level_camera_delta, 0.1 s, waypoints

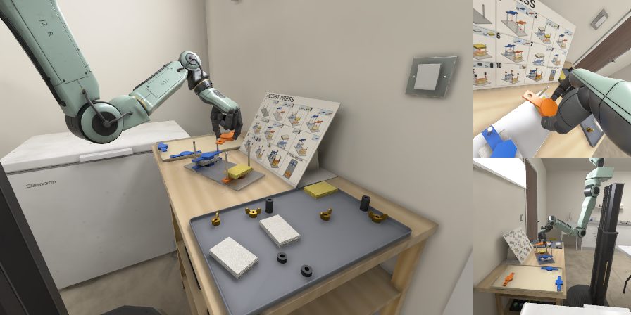R -40 221 778, -1 100 2, 93 1 -37, 27, tips 20 25 149, 20 87 150, 8 54 76, -14 51 67. Base. Camera 373, -1 37 93, 100 2 0

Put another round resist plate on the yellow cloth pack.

R535500455498540500484t502523495i503476494m500500500r500500500 B500500500
